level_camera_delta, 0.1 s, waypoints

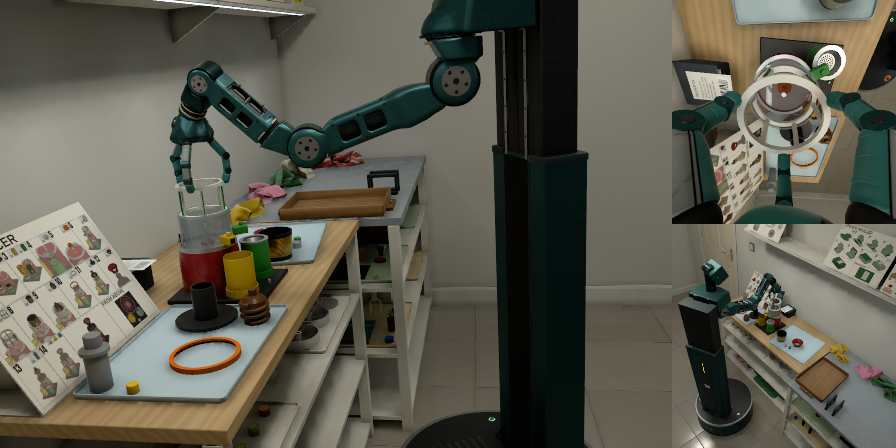R -346 274 1488, -1 100 0, 80 1 -59, 106, tips 0 -63 153, 54 31 153, -51 30 152. Base. Camera 1320, -2 26 96, 100 9 0

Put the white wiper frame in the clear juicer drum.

R500508500500500500485t500510500i490492500m510490500 B500500500
